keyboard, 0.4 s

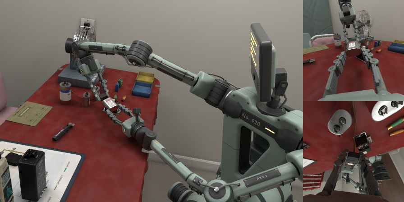R -141 647 1172, 49 81 -33, 76 -20 62, 34. L -65 669 1086, -63 0 78, 76 -20 62, 51. Camera 734, 7 48 87, 99 -14 0

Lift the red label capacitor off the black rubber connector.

R> a3 r2 w5 x13 L> x12
